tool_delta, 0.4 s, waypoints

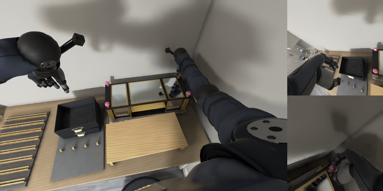R 252 625 681, -8 99 -7, 74 11 67, 20, tips 13 29 124, 24 64 125, 7 63 124, -10 41 57, -21 41 51. L -297 352 316, 0 100 0, 82 0 -57, 29, tips 15 -25 124, 24 -68 125, 7 -69 125, -10 -40 66, -21 -39 60. Base. Head -25 52. Camera 827, 0 79 62, 100 0 0

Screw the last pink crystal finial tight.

R502501500500499494502t500498500i500501500m500501500r500500500l500500500 L500499500500500500501t500500500i500500500m500500500r500500500l500500500 B500500500
